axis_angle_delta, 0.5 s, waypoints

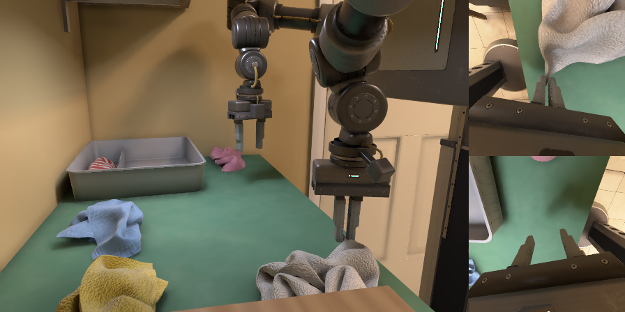R 430 -204 112, 0 0 -100, -93 -36 0, 51. L 354 197 45, 0 0 -100, 97 -26 0, 8. Base. Camera 617 674 301, -16 -96 -24, -99 16 0

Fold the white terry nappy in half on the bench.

right position: 0.0 0.0 0.0
left position: 1.6 -5.7 4.9; rotation: 0.01 0.05 -1.00 8.7; gripper: 0.5
base: 0.0 0.0 0.0
